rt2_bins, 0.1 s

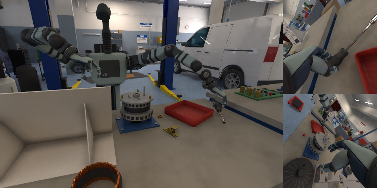R 484 -122 243, 9 19 -98, 41 89 21, 57, tips 13 5 105, 20 75 106, 5 74 106, -8 34 55. L 590 573 43, 4 -4 -100, -64 -77 1, 26, tips 13 -19 104, 17 -57 106, 4 -57 105, -11 -56 102. Base. Camera 1184 -107 384, -90 30 -33, 31 95 1

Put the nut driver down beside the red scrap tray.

0 128 128 128 128 128 128 75 128 128 128 128 128 128 128 128 128 128 128 128 128 128 122 128 128 128 221 128 128 128 128 128 128 128 128 128 128 128 128 128 128 128
